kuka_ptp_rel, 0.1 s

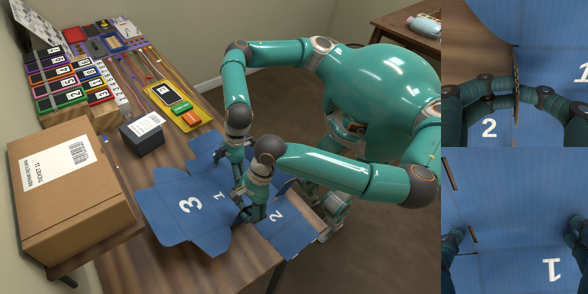R joints 127 47 -84 81 94 -83 -29, 615 -61 18, 16 1 -99, -1 100 0, 122, tips 0 -70 146, 12 71 145, -12 67 146. L joints 126 48 -77 73 -93 86 -36, 665 96 55, 24 0 -97, 1 -100 0, 0, tips 0 10 130, 12 -7 131, -12 -6 131. Torso joints 315. Base. Camera 905 373 739, -35 -57 -75, -84 54 -2

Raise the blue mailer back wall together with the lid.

R: PTP_REL {A1 0.12, A2 0.73, A3 -0.27, A4 2.28, A5 -1.89, A6 0.95, A7 1.81}
R: GRIP(109.5)
R: SET_index({index_x 0.0, index_y -0.1, index_z 1.2})
L: PTP_REL {A1 -0.33, A2 2.24, A3 -0.22, A4 5.91, A5 -2.55, A6 -1.43, A7 4.00}
L: GRIP(0.6)
